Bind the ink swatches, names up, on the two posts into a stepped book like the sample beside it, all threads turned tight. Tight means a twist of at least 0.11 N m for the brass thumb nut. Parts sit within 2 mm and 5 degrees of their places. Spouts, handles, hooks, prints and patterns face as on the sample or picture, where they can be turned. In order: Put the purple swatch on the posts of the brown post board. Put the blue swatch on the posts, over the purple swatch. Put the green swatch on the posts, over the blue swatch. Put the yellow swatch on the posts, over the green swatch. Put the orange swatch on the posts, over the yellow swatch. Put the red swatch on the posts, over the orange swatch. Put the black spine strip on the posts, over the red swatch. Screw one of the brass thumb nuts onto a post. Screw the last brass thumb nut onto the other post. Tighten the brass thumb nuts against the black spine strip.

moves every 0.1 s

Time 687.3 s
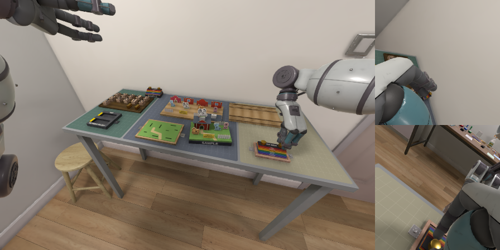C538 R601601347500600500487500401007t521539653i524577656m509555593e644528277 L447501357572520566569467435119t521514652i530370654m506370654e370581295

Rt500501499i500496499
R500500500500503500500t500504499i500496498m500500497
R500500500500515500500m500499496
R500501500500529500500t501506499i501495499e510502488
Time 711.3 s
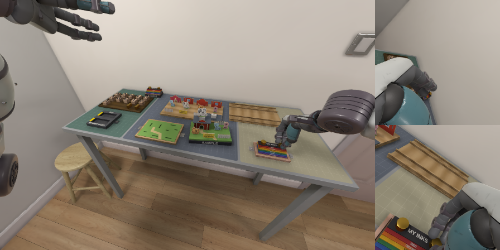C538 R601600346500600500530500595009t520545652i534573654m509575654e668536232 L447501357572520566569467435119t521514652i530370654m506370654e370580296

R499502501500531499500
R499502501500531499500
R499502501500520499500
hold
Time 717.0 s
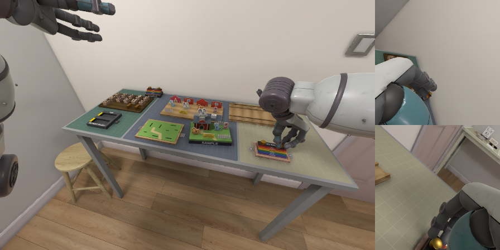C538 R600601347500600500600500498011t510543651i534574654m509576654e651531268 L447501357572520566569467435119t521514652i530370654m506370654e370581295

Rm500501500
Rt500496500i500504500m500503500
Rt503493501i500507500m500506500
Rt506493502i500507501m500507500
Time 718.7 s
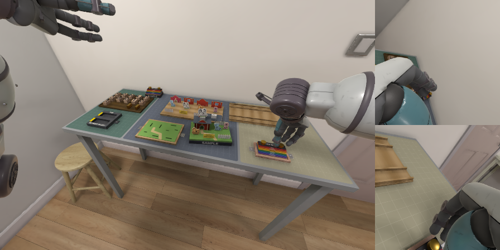C538 R600599347501600499591500541029t523533653i533582655m509582655e657524258 L447501357572520566569467435119t521514652i530370654m506370654e371580295

R502500498500449502500
R502499499501450502500
R502500499501452501500
R501500499501456501500e515508457
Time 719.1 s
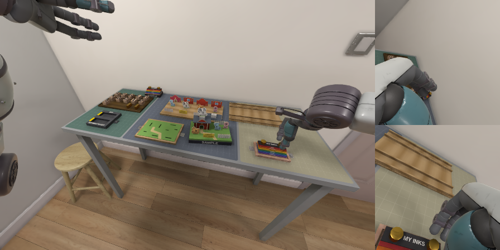C538 R600598346502600499539500592028t522534653i533582655m509582655e666529237 L447500357572520566569467435119t521514652i530370654m506370654e370580296

R501500500501460502500
R501499500500462502500
R502500500500465502500
R502499501500468502500
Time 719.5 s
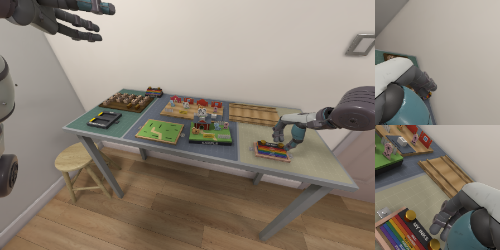C538 R601599346502600500483501598028t522534653i533582655m509582655e670531226 L447501357572520566569467435119t521514652i530370654m506370654e370581295

R502500501500469502500e501500496 Le500499500
R501500501500468502500
R501499501500468502500
R501500501500468502500
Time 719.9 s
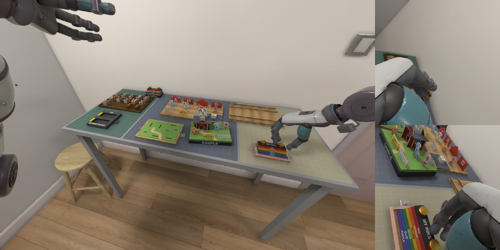C538 R602599346501600500439500579028t522534653i533582655m509582655e670532227 L447501357572520566569467435119t521514652i530370654m506370654e370581295

R501500501499466501500
R501500501499464501500
R500500501499462501500
R500500501499456501500e487504539
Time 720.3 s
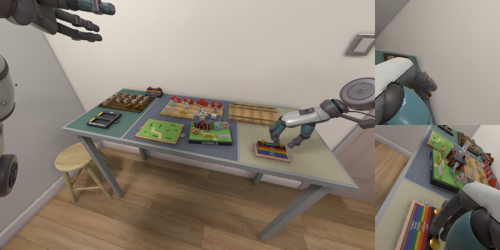C538 R602599346501600501407500538028t522534653i533582655m509582655e667535236 L447501357572521566569467436119t521514652i530370654m506370654e370580295

R500499502499451500500
R499499503499449500500e478499550
R499501502498452500500
R499504502498464500500
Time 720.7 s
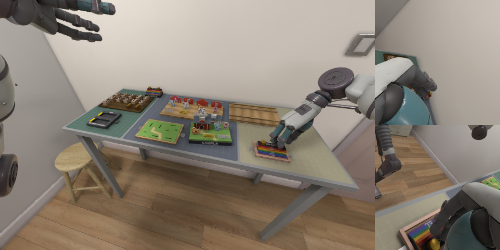C538 R602600347500600501406500466028t522534653i533582655m509582655e659535255 L447501357572521566569467436119t521514652i530370654m506370654e370580295

R499508501498477500500
R500505500499489499500
hold
hold
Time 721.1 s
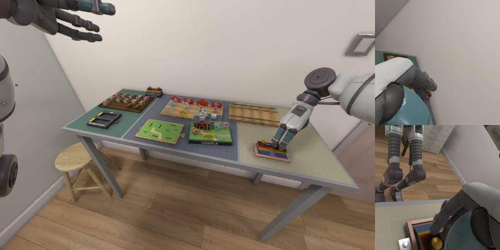C538 R602602347500600500415500447028t522534653i533582655m509582654e655537261 L447501357572520566569467435119t521514652i530370654m506370654e370581295

hold
Rt500501500i500499500m500499500
Rt500505500i500496500m500496500
Ri500495500m500495500
Rt499505500i500495500m500495500
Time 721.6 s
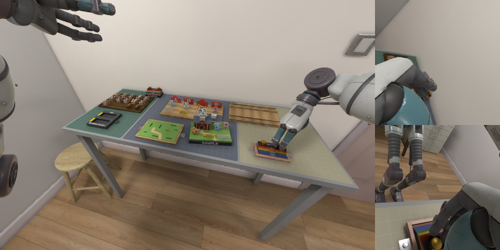C538 R602602347500600500415500447021t522538653i533579655m509579654e655537262 L447501357572520566569467435119t521514652i530370654m506370654e370581295

Rt499505500i500495500m500495500
Rt500505500i500495500m500495500
Rt500505500i500495500m501500500
Rt500503499i500499499m500499499
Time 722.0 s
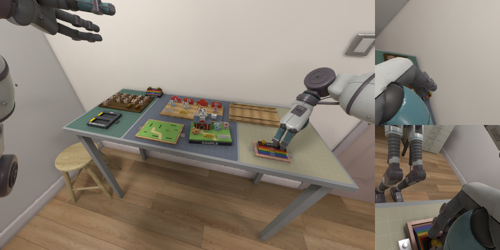C538 R602601347500600500415500447013t521541654i534574655m509576655e655537262 L447501357572520566569467435119t521514652i530370654m506370654e370581295

Rt501510497i499496498m500495498
Rt502517494i498492497m499491496
R500501500500501500500t502519493i498490497m499490496
R500501500500511500500t502519493m499490496e505498492
R500501499500524500500t502518494
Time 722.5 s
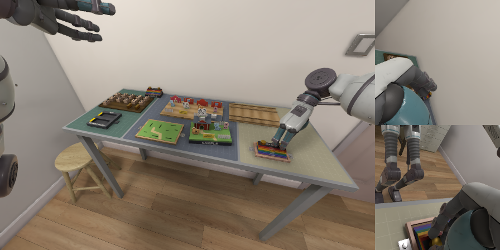C538 R602602347500600500412500453010t521544653i533573654m509574654e656536260 L447501357572520566569467435119t521514652i530370654m506370654e370580295

R500501499500531500500e516499470
R501501499501531500500
R500501500501522500500
Rt508519494i499494498
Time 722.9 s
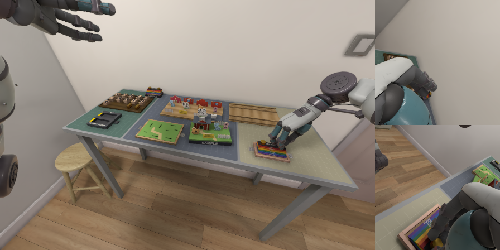C538 R602602347501600500400501491009t517543653i533571654m509575654e662536250 L447501357572520566569467435119t521514652i530370654m506370654e370581296

hold
hold
R500502500500516500500
R500502500500529500500e511498474
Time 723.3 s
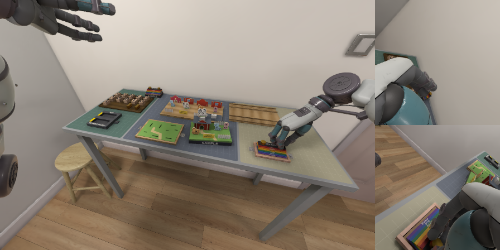C538 R602602347501600500400501502009t518543653i534571654m509575654e663536246 L447501357572520566569467435119t521514652i530370654m506370654e370581295

R500501500501522501500
hold
R500501501500502500500t508519494
hold
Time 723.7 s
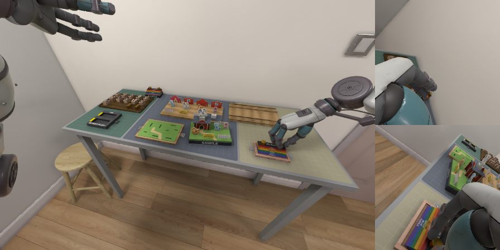C538 R602601347500600500402500521009t518543653i534571654m509575654e665536241 L447501357572520566569467435119t521514652i530370654m506370654e370580295

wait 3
Rt507516495m500491496
Rt503507498i499498499m500496498
Rt500499500i500501500m499500500
Rm500501500
R501501501i500501500m500501500
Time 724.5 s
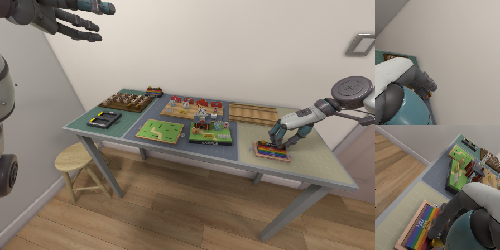C538 R602601347500600500402500521013t519541653i534572654m509576654e665536241 L447501357572520566569467435119t521514652i530370654m506370654e370580295

Rt501500500i500501500m500501500
Rt501498500i500503500m500502500
Rt501493500i500508500m500506500
Rt502492500i500511501m500509500
Rt501495500i499511501m500509500
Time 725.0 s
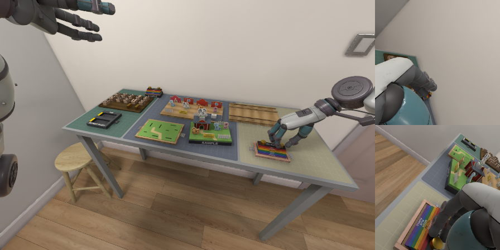C538 R602601347500600500402500521024t520536653i534578654m509581654e665536241 L447501357572520566569467435119t521514652i530370654m506370654e370580295

Rt501498500i499509501m500507501
Rm500501500
Ri500505501m500498500
hold
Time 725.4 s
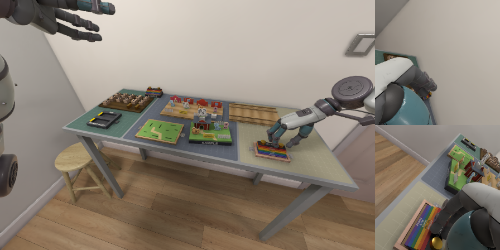C538 R602601347500600500402500521031t521534653i533585654m509585654e665536241 L447501357572520566569467435119t521514652i530370654m506370654e370580295

Ri501502501m501498500
Rm500498500
Ri501501501m500498500
Rm500500501
Rt501503500i500497500m500497500
Rt501504500i500494500m500495500
Rm500495500
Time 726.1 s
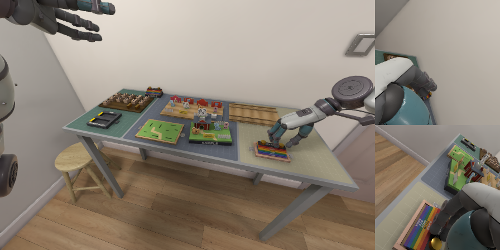C538 R602601347500600500402500521025t521536653i533582655m509581654e665536241 L447501357572520566569467435119t521514652i530370654m506370654e370580295

Rt500503500i500494500m500495500
Rt500503500i500493499m500495500
Rt500503500i500493499m500495500
Rt500503500i500494499m500495500
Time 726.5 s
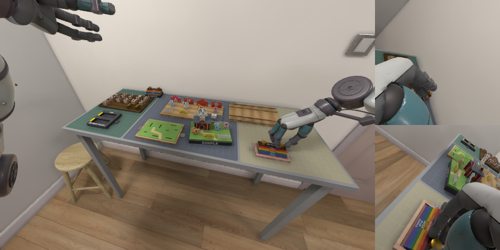C538 R602601347500600500402500521015t522540653i534575655m509575655e665536241 L447501357572520566569467435119t521514652i530370654m506370654e370580295

Rt500503500i500500501m500500499
Rt500501500i499500500m500499499
Rt500504499i499499499m500497499
Ri500498499m500496499
R500502500500501500500t500505499i500496499m500495499
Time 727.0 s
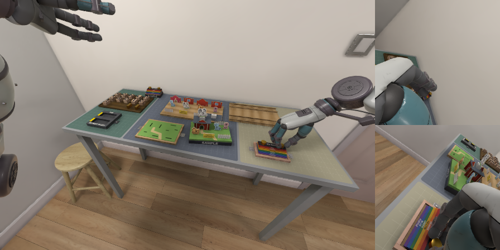C538 R602601347500600500402500521013t522541653i533574654m509574655e665536241 L447501357572520566569467435119t521514652i530370654m506370654e370580295

R500501500500514499500
R501501499500531499500e509495473
R500500498500537500500i500499500
R500500498501535500500t502505499
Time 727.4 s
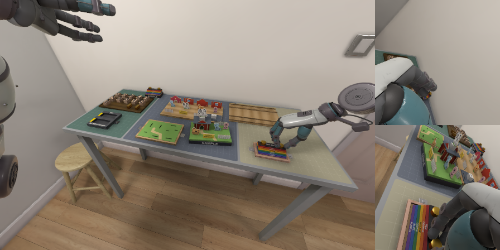C538 R602602347500600499420501560012t519541653i534573654m509575655e668535233 L447502358572520566569467435119t521514652i530370654m506370654e370581295

R500501499501534500500
R500501500501533500500e504495484
R500501500501532499500t504505499
R499501499500532499500
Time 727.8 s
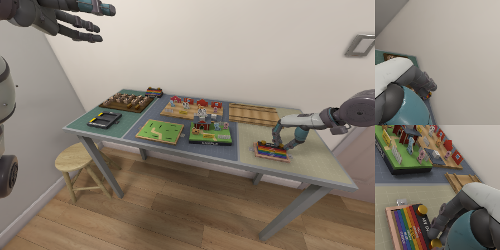C538 R601602346500600499457501590012t519541653i534572654m509575655e670533226 L447502358572520566569467435119t521514652i530370654m506370654e370581295

R499500499500533500500
R499500500501534500500t505505499e500512503 Le500500501
R499500501501536499500e498520510
R499500500501538499500
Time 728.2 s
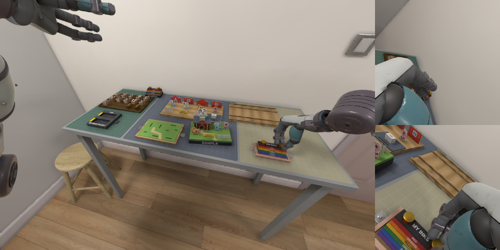C538 R601601346499600500507501600012t520541653i534572654m510575656e669537227 L447501357572520566569467435119t521514652i530370654m506370654e370580295

R499500500500540499500t505504499m499493497
R498500501500535498500
R499500500500520498500
hold
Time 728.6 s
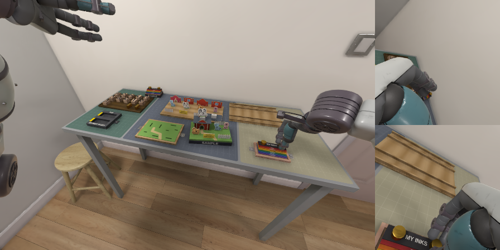C538 R601601346500600500545500589012t521541653i534572654m509575655e667538236 L447501357572521566569467436119t521514652i530370654m506370654e370580295

R500500499t504506499i499499500m499493497
hold
Rt503509498i499496499m499491497
Rt504515495i499493497m500488495
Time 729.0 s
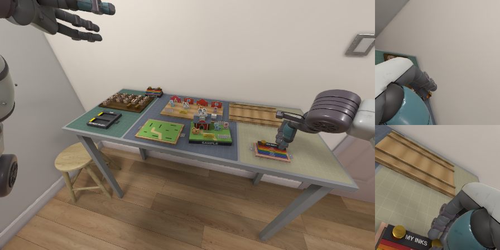C538 R600601346500600500545500589011t522542653i533572654m508574655e667538237 L447501357572520566569467435119t521514652i530370654m506370654e370580295

R500501500500505500500t504519494i499492497m500487494
R499502500500518500500
R499502500500529500500m499487494e489498529
R498502501500532499500
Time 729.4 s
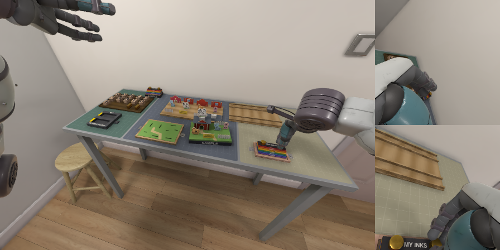C538 R600601347499600501569500572009t520543653i534570654m510575655e664538244 L447501357572520566569467436119t521514652i530370654m506370654e370581295

R498502501500527499500t506518494m498486494
R499502500499515499500
R500502499499505499500
R500502499
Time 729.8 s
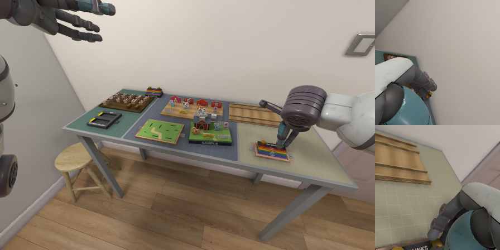C538 R600601347500600500582500557009t520543652i534570654m508574655e661539251 L447501357572520566569467435119t521514652i530370654m506370654e370581295

hold
R500502500500502500500
R500502500500513500500
R499502500500525500500e487501525
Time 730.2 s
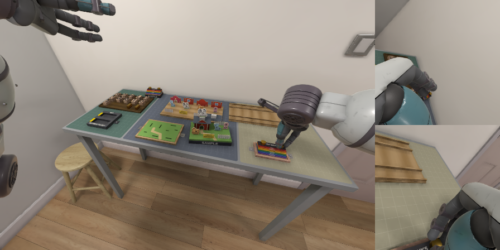C538 R600601347500600501589500546008t519544652i534570654m508575655e660539254 L447501357572520566569467435119t521514652i530370654m506370654e370581295

R499502500499521499500
R499502500499509499500t509517494m499485493
hold
hold
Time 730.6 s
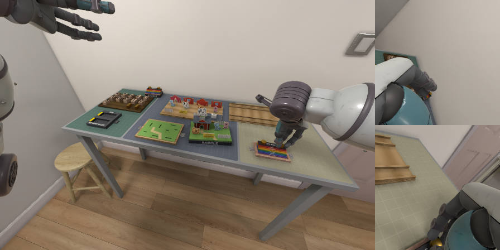C538 R600601347501600500594499534008t520544652i534570654m508574655e657538259 L447501357572520566569467435119t521514652i530370654m506370654e370580296

R500502500500517500500e491491515
R499502501500530500500e483477526
R499502501499523500500
hold
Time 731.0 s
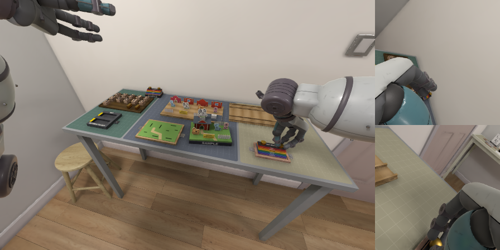C538 R600602347500600500600500506008t520544652i534570654m508574655e653533265 L447502358572520566569467436119t521514652i530370654m506370654e370581295

hold
hold
Rt506512496i498495498m500489495
Rt502504499i499498500m500496499
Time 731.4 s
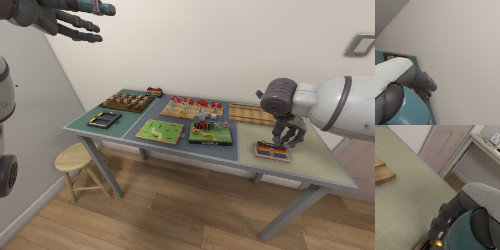C538 R600602347500600500600500506008t520544652i534571654m508575655e652534266 L447502357572520566569467435119t521514652i530370654m506370654e370581295

Rt500499500i500501500m499500500
Rm500501500
Rt501500500i500501500
Rt501499500i500501500m500501500
Rt501497500i500503500m500503500
Rt501492500i500509500m500507499
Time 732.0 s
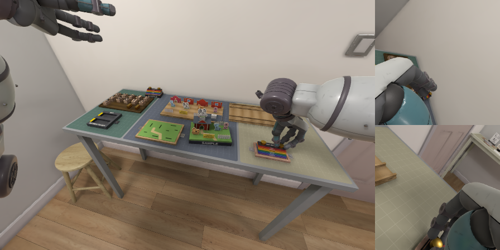C538 R600602347500600500600500505013t520541652i534573654m507577655e652534266 L447502357572520566569467435119t521514652i530370654m506370654e370581295

Ri500512500m501508499
Rt501492501i499510500m502507499
R500500500500499500500t501493502i499503501m501501500e500496500
R500495500500492500500t501494502i500499501m501498501e502485495
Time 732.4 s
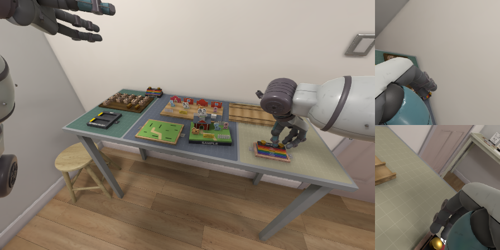C538 R600601347500600500600500506029t521535652i534584654m509585654e652532266 L447501357572520566569467435119t521514652i530370654m506370654e370580296

R500492500500483500500t500495502e507479487
R500493499500468500500t500498501e516485473
R501499497500454501500t500502500e525502457
R501499498500447501500t500503499
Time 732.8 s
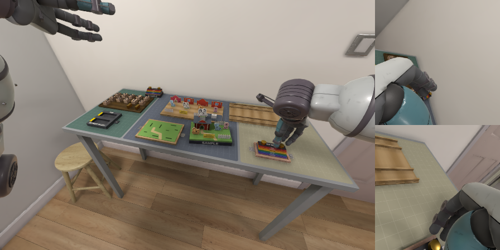C538 R600599347500600499587500549031t522531654i534582655m509583655e659527255 L447501357572520566569467435119t521514652i530370654m506370654e370580295

R502501498501446501500
R502500499501449502500e523509445
R502500499501453502500
R502499500501457502500
